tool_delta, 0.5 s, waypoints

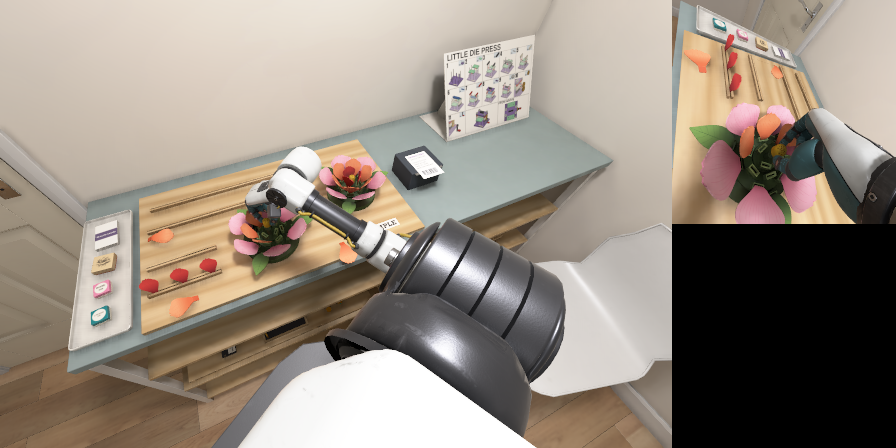R -182 587 457, -2 100 1, -96 -3 28, 6, tips 15 33 124, 15 62 125, 7 45 63, -10 43 56, -22 42 51. Base. Head -53 53. Camera 691, 0 80 60, 100 0 0

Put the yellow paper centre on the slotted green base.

R500499507501504500494t501514496i502487496m500500500r500499500l501499501 B500500500
